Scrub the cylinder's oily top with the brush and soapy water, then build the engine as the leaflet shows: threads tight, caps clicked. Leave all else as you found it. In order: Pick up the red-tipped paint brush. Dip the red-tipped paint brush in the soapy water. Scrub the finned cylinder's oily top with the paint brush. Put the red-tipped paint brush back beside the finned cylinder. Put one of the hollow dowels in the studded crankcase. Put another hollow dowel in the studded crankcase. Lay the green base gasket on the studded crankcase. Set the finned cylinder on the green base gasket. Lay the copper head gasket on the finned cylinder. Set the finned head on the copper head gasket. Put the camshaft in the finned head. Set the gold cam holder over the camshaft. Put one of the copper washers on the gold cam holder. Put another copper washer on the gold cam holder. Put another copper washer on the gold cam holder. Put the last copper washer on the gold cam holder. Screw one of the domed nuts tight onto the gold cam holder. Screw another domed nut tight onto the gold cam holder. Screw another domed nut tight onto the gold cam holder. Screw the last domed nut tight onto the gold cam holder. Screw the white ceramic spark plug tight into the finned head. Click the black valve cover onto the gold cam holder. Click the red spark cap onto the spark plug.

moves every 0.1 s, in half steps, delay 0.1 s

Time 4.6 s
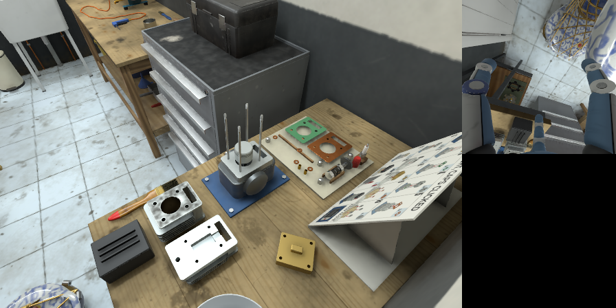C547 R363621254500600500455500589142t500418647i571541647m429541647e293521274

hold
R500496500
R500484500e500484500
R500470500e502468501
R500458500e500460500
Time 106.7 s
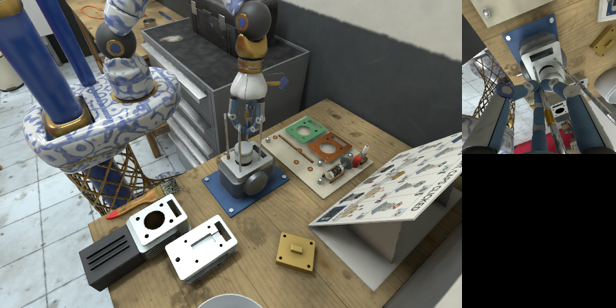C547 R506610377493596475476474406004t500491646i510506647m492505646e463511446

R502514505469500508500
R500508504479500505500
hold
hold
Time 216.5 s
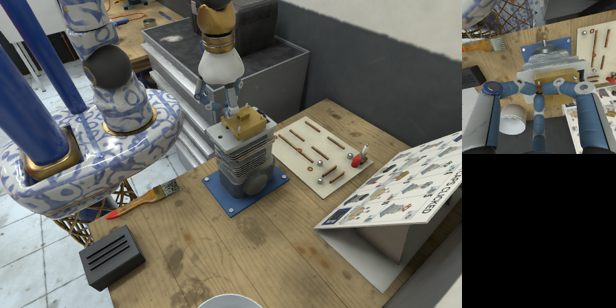C547 R492588366500600500599500489011t500487632i512507633m488507632e425492396

R500506500
R502512501
R502512501
R500510500
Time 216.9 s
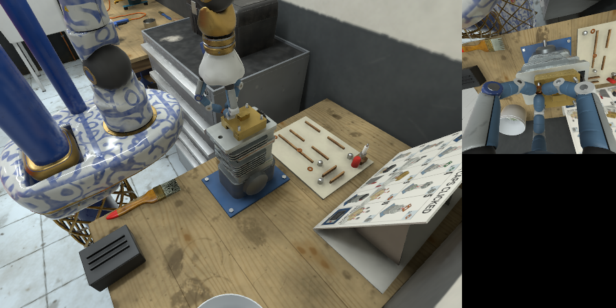C547 R492589367500600500599500489011t500487632i512507633m488507632e425492396

R498508499
R500508500
R502510501
R500510500
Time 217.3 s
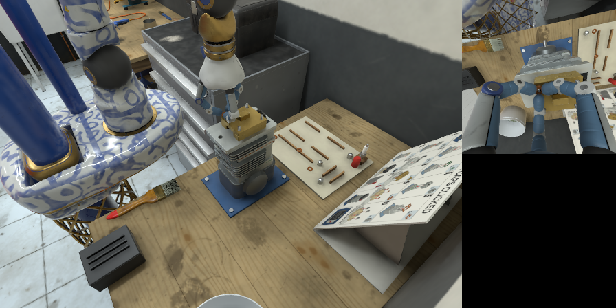C547 R492591366500600500599500489011t500487632i512507633m488507632e426492395

hold
hold
hold
Rt500501499i498498498m502499499
Rt500499500i499500500m501500500
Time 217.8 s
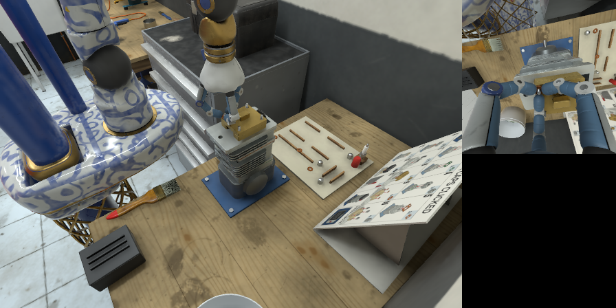C547 R492593366500600500599500489011t500487632i512507633m488507632e427492395

Ri501501500m499501500
Rt500498500i502501500m498501500
Rt500497500i503502500m497501500
Rt500496500i504502500m496502500
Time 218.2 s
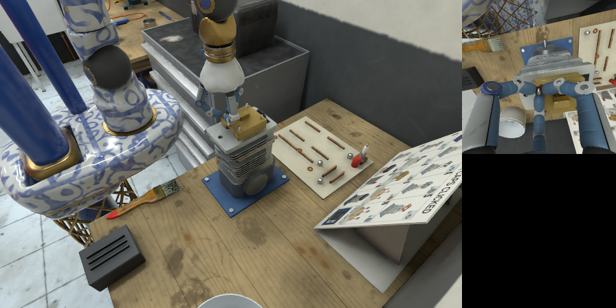C547 R492593366500600500599500489014t500485632i513507633m487508632e427492395

hold
hold
hold
hold
